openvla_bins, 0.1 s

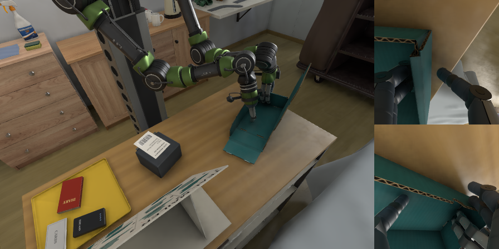R 268 -67 830, 27 38 89, -14 -90 42, 89, tips 0 -51 146, 12 54 147, -12 56 147. L 376 -126 888, 20 77 60, 60 -58 55, 16, tips 0 9 145, 12 -25 147, -12 -24 147. Base. Camera 1430, -8 -69 -72

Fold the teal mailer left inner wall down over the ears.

128 128 128 128 128 128 200 128 127 128 128 128 128 128 128 128 125 131 126 122 130 126 0 128 120 122 128 135 126 128 135 126 128 128 128
